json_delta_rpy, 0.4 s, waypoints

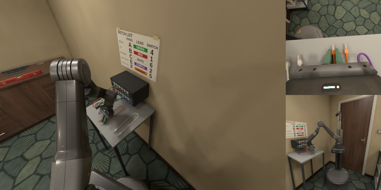R 320 -402 17, 18 47 -86, 93 -36 0, 12. Base. Head -67 42. Camera -137 -80 718, 28 -69 -67, -92 -38 0

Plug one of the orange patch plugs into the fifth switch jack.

{"arm": {"position": {"x": -49.4, "y": 23.4, "z": 129.7}, "rotation": {"roll": -0.2, "pitch": -0.1, "yaw": -15.1}, "grip": 0.00}, "base": {"forward": -0.1, "left": -0.1, "turn_left": 0.0}}
